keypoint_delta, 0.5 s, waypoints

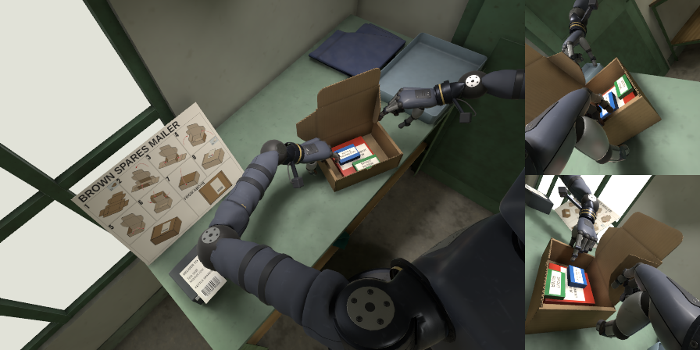R 284 794 625, -44 90 4, -89 -44 13, 41, tips 15 8 124, 16 84 125, 6 43 74, -10 40 66, -22 39 59. L 77 861 522, 24 96 11, -90 27 -34, 41, tips 15 -8 124, 15 -85 125, 7 -43 71, -10 -40 66, -22 -39 59. Camera 1712, -12 86 50, 99 14 0

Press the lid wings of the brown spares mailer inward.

R451504523505502505499498519t500501500i499503500m500500500r500500500l500501500 L499512500499500497499501497t500500500i500500500m499500508r500500500l500500500
